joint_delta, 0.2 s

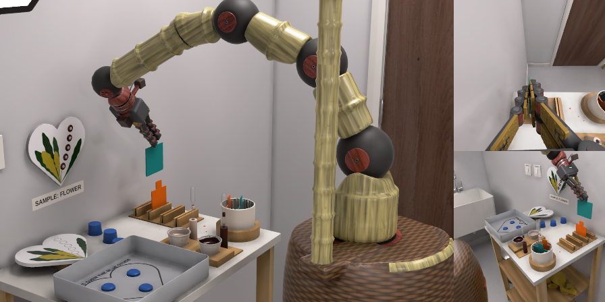R joints -25 29 28 63 -48 70 -65, 742 117 244, 27 -65 -71, -93 -37 -1, 2. Torso joints 259. Camera -980 1202 785, 75 -60 -28, -62 -79 0

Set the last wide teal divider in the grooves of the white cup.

R496402545603479456519498
